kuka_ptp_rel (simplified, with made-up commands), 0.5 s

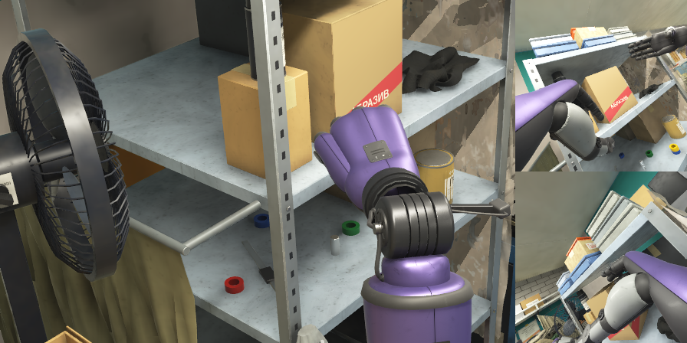R joints 98 36 -38 141 -137 69 -46, 469 0 580, 18 98 -2, 89 -15 43, 168, tips 26 -18 216, 37 182 218, 7 183 219, -22 184 213, -49 181 180. L joints 44 55 24 126 103 -76 11, 550 410 364, 44 -59 -68, -53 44 -72, 33, tips 26 -41 218, 26 -124 220, 11 -76 130, -17 -70 116, -38 -68 105. Torso joints 429. Camera -21 1513 1040, 52 -71 -47, -83 -55 -8

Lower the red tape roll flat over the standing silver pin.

L: PTP_REL {A1 1.95, A2 0.88, A3 -3.95, A4 -0.91, A5 2.84, A6 -5.44, A7 -19.00}
L: GRIP(32.9)
